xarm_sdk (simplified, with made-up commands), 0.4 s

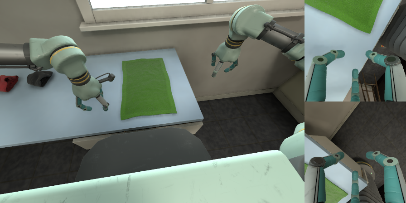R 516 -408 947, 12 -12 -99, -97 -22 -9, 62, tips 0 -39 147, 34 19 147, -34 19 147. L 401 174 931, 0 1 -100, -63 -78 -1, 60, tips 0 38 147, 33 -19 147, -33 -19 147. Base. Head -8 56. Camera 96 -15 1365, 55 -8 -83, -14 -99 0
right.set_servo_cartesian([516.0, -408.0, 947.3, -174.9, -8.3, -77.9])
right.set_gripper_position(373)
right.move_thumb(0.0, -39.3, 146.7)
right.move_index(33.8, 19.2, 146.9)
right.move_middle(-34.2, 19.3, 146.6)
left.set_servo_cartesian([401.1, 173.5, 931.3, -179.7, 0.4, -39.1])
left.set_gripper_position(359)
left.move_thumb(0.0, 37.8, 146.8)
left.move_index(33.1, -19.2, 146.6)
left.move_middle(-32.9, -18.9, 146.8)
base.move(0.0, 0.0, 0.0)
head.move(-8.1, 56.0)

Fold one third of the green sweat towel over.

right.set_servo_cartesian([515.7, -406.8, 948.1, -174.9, -8.6, -77.9])
right.set_gripper_position(372)
right.move_thumb(0.0, -39.9, 146.5)
right.move_index(33.9, 19.7, 146.6)
right.move_middle(-34.3, 19.6, 146.3)
left.set_servo_cartesian([400.7, 174.8, 931.2, -179.8, 0.2, -39.1])
left.set_gripper_position(358)
left.move_thumb(0.0, 37.6, 146.8)
left.move_index(33.2, -19.3, 146.5)
left.move_middle(-32.9, -19.0, 146.7)
base.move(-3.6, -46.4, 0.0)
head.move(-8.2, 56.0)
